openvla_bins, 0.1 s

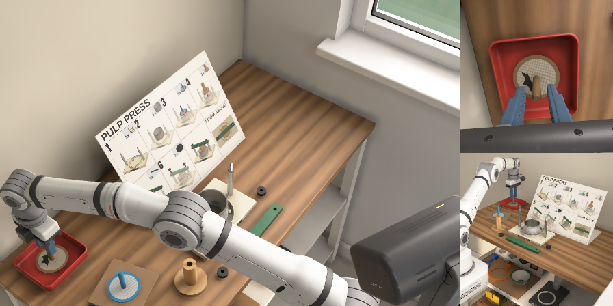R -448 227 1398, 0 67 74, 81 43 -39, 29. Base. Camera 2061, 1 -67 -74

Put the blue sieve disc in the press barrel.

130 119 117 128 128 128 73 128 128 128
